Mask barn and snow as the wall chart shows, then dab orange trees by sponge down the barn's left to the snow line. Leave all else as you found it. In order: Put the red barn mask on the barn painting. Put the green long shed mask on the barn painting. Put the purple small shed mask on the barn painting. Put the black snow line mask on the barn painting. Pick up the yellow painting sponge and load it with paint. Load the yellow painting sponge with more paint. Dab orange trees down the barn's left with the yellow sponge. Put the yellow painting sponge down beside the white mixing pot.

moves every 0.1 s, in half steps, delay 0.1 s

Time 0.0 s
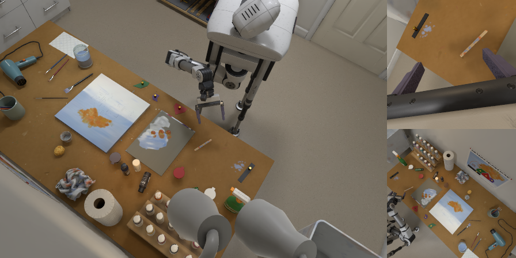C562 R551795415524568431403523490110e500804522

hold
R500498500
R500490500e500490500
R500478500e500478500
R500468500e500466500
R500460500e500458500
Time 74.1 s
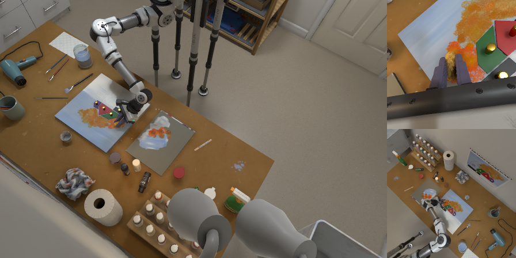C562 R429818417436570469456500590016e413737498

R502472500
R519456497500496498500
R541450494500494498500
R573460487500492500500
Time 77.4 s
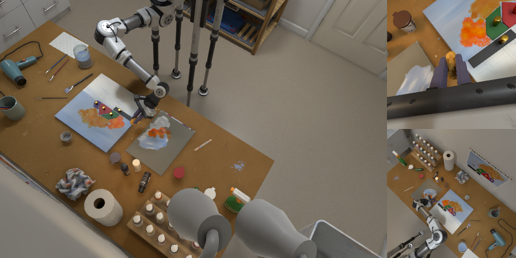C562 R447808420439571465450500587016e418732495

R438514525500508500500
R455524517500506500500
R470530512500504500500
R485534506
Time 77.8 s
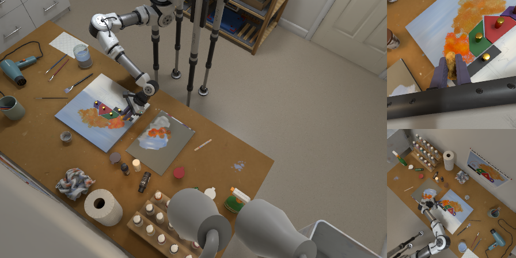C562 R436812424438571468454500589016e413733500

R493532503500502502500
R500528500
R502526500
hold
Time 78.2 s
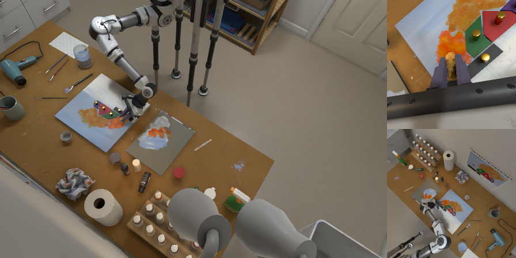C562 R435818425437570468455500589016e413737499

R500506500
R500490500502500498500
R500476498
R494472489
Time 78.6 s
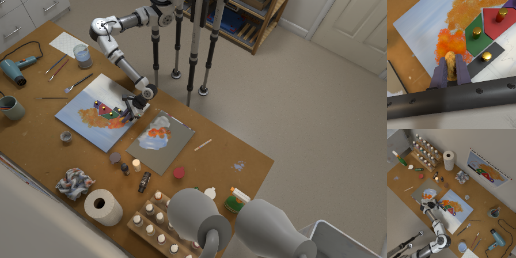C562 R435817425437571469455500589016e413736499

R489480482
R490502486
R497520493
R500528498
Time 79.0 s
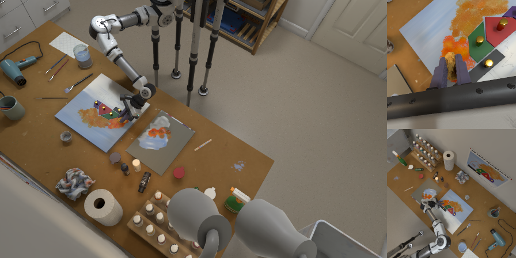C562 R433816422437571469455500589016e413736499

R500524500
R500514500
R500506500
R500490500
